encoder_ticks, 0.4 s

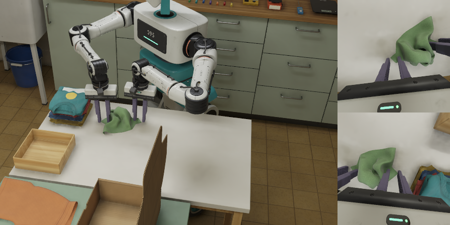R joints 83 5 -87 83 84 -90 29, 440 44 17, -2 3 -100, 75 -66 -3, 28. L joints 81 44 -87 133 82 -91 129, 315 134 19, 2 -3 -100, 64 -77 3, 28. Torso joints 282. Base. Camera 1249 1364 1184, -54 -60 -59, -76 65 3
2992,2110,1060,2991,3005,1020,2373,28,2968,2544,1057,3561,2979,1018,3516,28,282,0,0,2048

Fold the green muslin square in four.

2993,2110,1061,2982,3009,1014,2369,28,2966,2558,1058,3571,2978,1018,3517,28,282,0,0,2048
